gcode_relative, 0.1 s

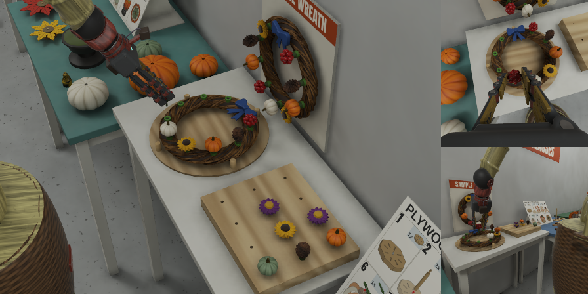R 469 389 109, 55 0 -84, 1 -100 1, 34. Base. Camera 399 -929 1151, 12 71 -69, 98 -19 -3

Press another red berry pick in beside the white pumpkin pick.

G91 G1 X-0.3 Y0.6 Z-4.4 A0.0 B0.0 C0.0 S0.0
